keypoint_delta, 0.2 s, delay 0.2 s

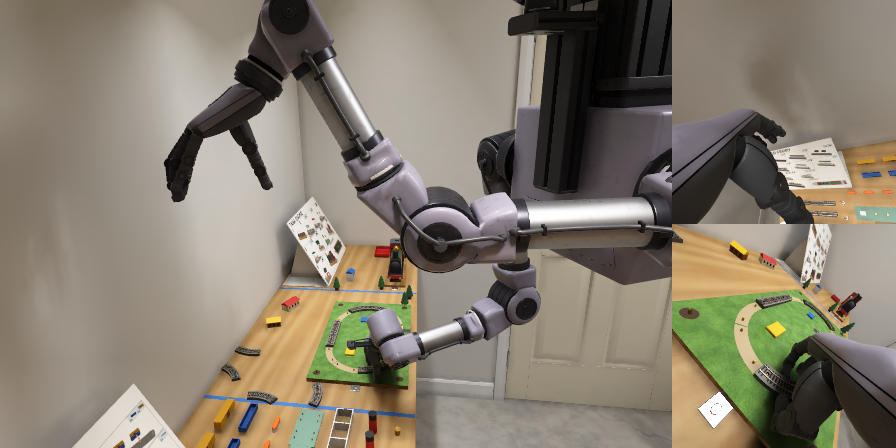R 66 736 979, 1 100 -1, -7 1 100, 12, tips 15 27 108, 22 64 109, 5 45 64, -12 42 57, -28 39 52. L -164 122 583, 0 100 0, 97 0 24, 96, tips 15 12 123, 26 -105 124, 5 -106 125, -16 -106 122, -40 -102 103. Base. Camera 1606, -2 30 95, 100 5 0

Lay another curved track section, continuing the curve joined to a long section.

R500499500501500491499500510t501494500i501507500m500499506r500499505l500499504 L500500500
